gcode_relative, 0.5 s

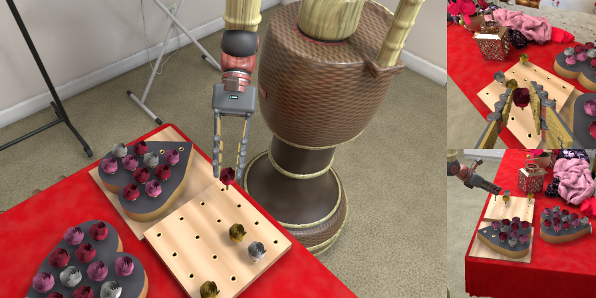R 418 331 163, 32 73 -61, 92 -40 0, 30. Camera 561 750 747, -19 -62 -76, -96 29 0

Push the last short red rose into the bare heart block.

G91 G1 X56.9 Y-96.6 Z16.0 A1.6 B-0.6 C-7.4 S27.0
